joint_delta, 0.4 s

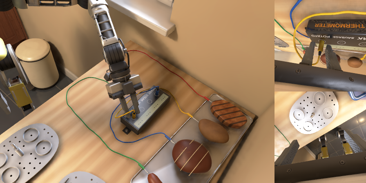R joints 105 -4 -87 63 -77 98 -112, 459 76 210, 0 0 -100, 0 -100 0, 110. L joints 60 78 -70 90 73 -40 18, 542 474 60, 66 -1 -75, -1 100 -1, 26. Torso joints 384. Base. Camera 885 253 718, -50 34 -80, 49 87 6

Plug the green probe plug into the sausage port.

L506551511561502482488506 B500500500
